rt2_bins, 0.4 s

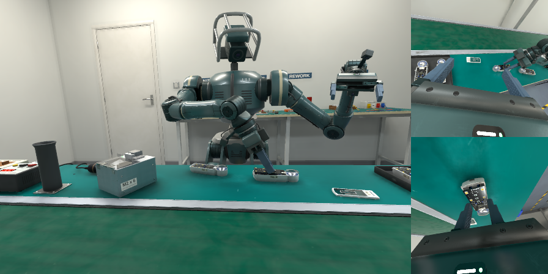R 511 144 804, -2 50 -87, -100 -3 0, 35. L 382 412 1002, 83 -28 -48, -28 -96 8, 110. Base. Camera 1145 102 1019, -96 -23 -19, -23 97 -4

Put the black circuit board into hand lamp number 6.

0 129 129 125 128 128 128 186 128 128 128 128 128 128 0 128 128 128
